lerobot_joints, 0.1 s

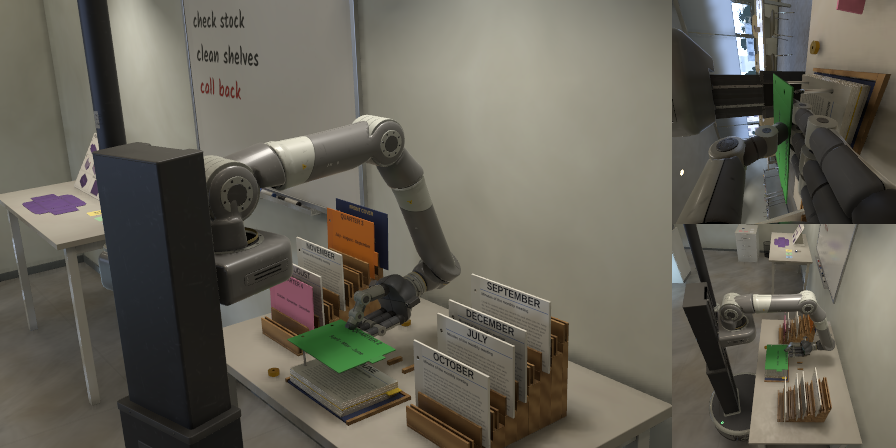R joints 12 79 2 78 -41 121 -38, 368 -46 120, -94 22 -26, 24 -9 -97, 0, tips 0 -5 170, 30 11 189, 0 13 190, -30 13 190. Torso joints 920. Base. Camera -889 -1152 861, 71 64 -28, 66 -75 -6
{"j1.pos": 11.9, "j2.pos": 79.4, "j3.pos": 1.7, "j4.pos": 77.5, "j5.pos": -40.6, "j6.pos": 121.3, "j7.pos": -37.6, "grip.pos": 0, "thumb_x.pos": 0.0, "thumb_y.pos": -5.4, "thumb_z.pos": 170.5, "index_x.pos": 30.3, "index_y.pos": 11.1, "index_z.pos": 189.1, "middle_x.pos": 0.0, "middle_y.pos": 12.9, "middle_z.pos": 189.7, "ring_x.pos": -30.3, "ring_y.pos": 13.5, "ring_z.pos": 189.7, "t1.pos": 920.0, "forward.pos": 0.0, "left.pos": 0.0, "turn_left.pos": 0.0}

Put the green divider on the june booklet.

{"j1.pos": 11.6, "j2.pos": 81.1, "j3.pos": 1.6, "j4.pos": 75.8, "j5.pos": -41.4, "j6.pos": 122.4, "j7.pos": -38.2, "grip.pos": 0, "thumb_x.pos": 0.0, "thumb_y.pos": 6.9, "thumb_z.pos": 163.2, "index_x.pos": 29.3, "index_y.pos": 5.2, "index_z.pos": 187.5, "middle_x.pos": 0.0, "middle_y.pos": 6.3, "middle_z.pos": 188.3, "ring_x.pos": -29.3, "ring_y.pos": 7.0, "ring_z.pos": 188.2, "t1.pos": 920.1, "forward.pos": -0.1, "left.pos": 0.0, "turn_left.pos": 0.0}
